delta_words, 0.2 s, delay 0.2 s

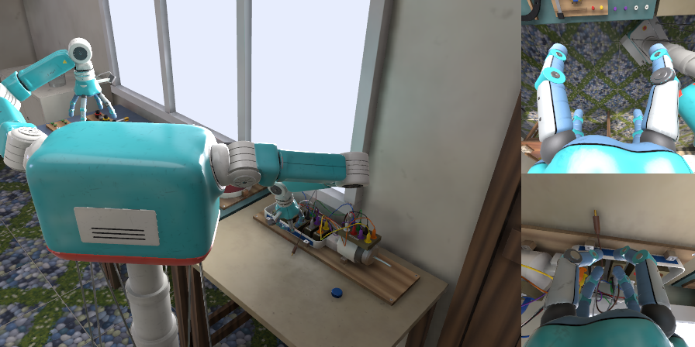R 124 942 1253, 22 96 19, -13 -16 98, 25, tips 0 -19 123, 19 0 123, 0 19 123, -19 0 123. L -557 571 1367, 0 100 1, 100 0 -5, 126, tips 0 73 123, 73 0 123, 0 -73 123, -73 0 123. Base. Camera 1046, 1 50 87, 100 -2 0

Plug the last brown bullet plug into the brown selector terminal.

R right 1 down 37 near 42 tipnear 22 ccw 5 tipleft 20 open 4t500498500i503500500m500502499r498500500 L right 0 tipaway 0
